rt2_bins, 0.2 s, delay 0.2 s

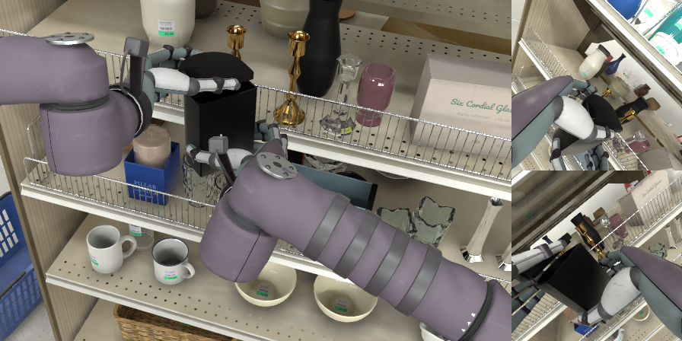R 544 -28 1135, 62 73 -31, 76 -65 0, 86, tips 15 -7 140, 21 94 141, 3 94 141, -13 95 136, -27 92 121. L 551 -11 1233, 72 -64 -26, -64 -76 11, 84, tips 20 -9 144, 28 -98 143, 4 -118 140, -13 -118 135, -29 -115 116. Camera -98 -236 1677, 73 18 -66, 28 -96 6

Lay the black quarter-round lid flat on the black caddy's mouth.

0 128 128 128 128 128 128 95 128 128 128 128 128 128 128 128 128 128 128 128 128 128 128 128 128 125 128 128 128 102 128 128 128 128 128 128 128 128 128 128 128 128 128 128 128
